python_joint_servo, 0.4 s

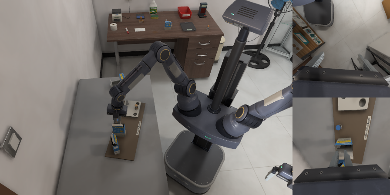R joints 7 23 -19 89 -14 54 -50, 478 -422 973, 11 -5 -99, -53 84 -11, 16. L joints 21 4 0 90 -19 79 -18, 376 422 1088, 0 0 -100, 0 100 0, 110. Torso joints 508. Base. Camera 936 131 1930, -55 -40 -73, -59 81 0
right.servo_j([0.127, 0.404, -0.324, 1.555, -0.240, 0.941, -0.875])
right.gripper.move(0.016)
left.servo_j([0.363, 0.076, -0.002, 1.572, -0.332, 1.376, -0.319])
left.gripper.move(0.110)
torso.move(0.508)
base.move(0.000, 0.000, 0.000)

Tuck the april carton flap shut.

right.servo_j([0.101, 0.503, -0.297, 1.373, -0.202, 1.164, -0.845])
right.gripper.move(0.045)
left.servo_j([0.363, 0.075, -0.002, 1.572, -0.332, 1.376, -0.319])
